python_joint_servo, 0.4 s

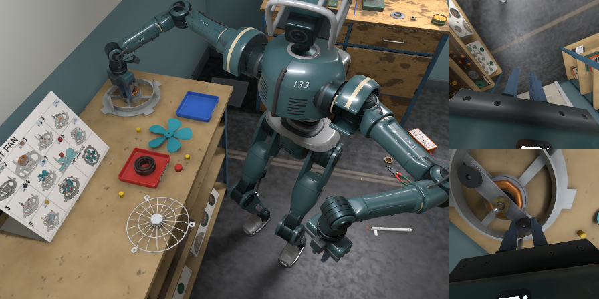R joints 32 99 -53 78 -78 72 152, 304 -656 67, 0 0 -100, -13 99 0, 26. L joints 86 71 -80 105 -90 96 -158, 429 366 149, 0 0 -100, 20 98 0, 20. Torso joints 414. Base. Camera 911 471 1065, -49 -45 -75, -66 75 -2
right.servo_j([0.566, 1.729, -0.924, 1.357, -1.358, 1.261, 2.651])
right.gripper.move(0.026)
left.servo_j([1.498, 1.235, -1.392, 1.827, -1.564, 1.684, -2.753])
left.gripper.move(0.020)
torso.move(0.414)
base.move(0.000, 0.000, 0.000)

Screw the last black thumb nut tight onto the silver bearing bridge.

right.servo_j([0.558, 1.732, -0.919, 1.362, -1.356, 1.259, 2.783])
right.gripper.move(0.000)
